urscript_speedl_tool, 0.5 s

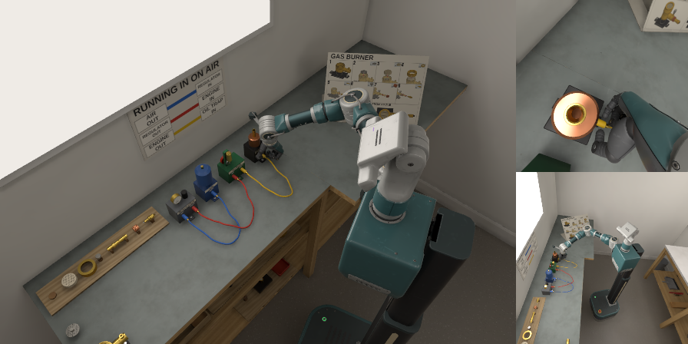R -11 1203 1076, -43 89 -15, 68 43 60, 12, tips 17 27 106, 17 66 108, 6 43 73, -10 40 65, -21 39 59. Base. Camera 1227, -2 77 64, 100 3 0

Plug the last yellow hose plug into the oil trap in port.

speedl(in_tool([-0.027, -0.002, -0.088, 0.00, 0.00, 0.00]), a=5)
rq_move(223)
set_thumb([0.000, 0.000, 0.000])
set_index([0.000, 0.000, 0.000])
set_middle([0.000, 0.000, 0.000])
set_ring([0.000, -0.001, 0.002])
set_little([-0.001, -0.001, 0.002])
set_base([0.000, 0.000, 0.000])
